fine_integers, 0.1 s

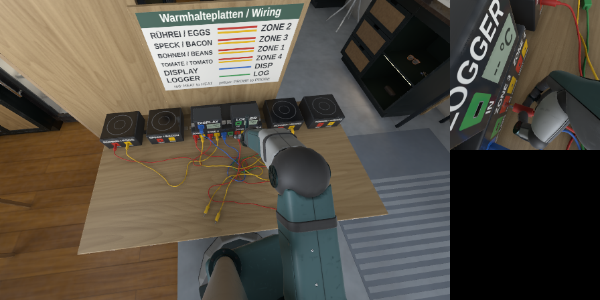R 160 659 828, -45 63 -63, 72 -17 -67, 2, tips 17 34 106, 18 57 108, 6 45 62. Base. Head 73 62. Camera -41 233 1579, 14 45 -88, 95 -30 0
15987,65931,82832,-19086,-12075,542,184,1692,3400,10600,1844,5683,10776,637,4486,6197,0,0,0,12664,10827

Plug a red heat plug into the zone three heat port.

16056,66731,82928,-19098,-12084,555,57,1996,4400,10149,2145,4432,10026,636,4478,6233,6,0,-3,12646,10827
